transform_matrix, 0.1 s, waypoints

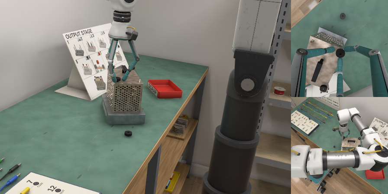R 444 -183 175, 0 0 -100, 91 42 0, 30, tips 0 -20 198, 18 10 198, -18 13 199. Base. Camera 8 906 560, 27 -89 -36, -94 -32 9
matrix: -0.420 0.907 0.001 0.444 0.907 0.420 0.001 -0.183 0.001 0.002 -1.000 0.175; gripper: 0.030; thumb: 0.000 -0.020 0.198; index: 0.018 0.010 0.198; middle: -0.018 0.013 0.199
base: 0.000 0.000 0.000

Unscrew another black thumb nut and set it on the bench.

matrix: -0.235 0.972 0.001 0.444 0.972 0.235 0.002 -0.183 0.002 0.001 -1.000 0.175; gripper: 0.038; thumb: 0.000 -0.024 0.199; index: 0.023 0.013 0.199; middle: -0.022 0.013 0.199
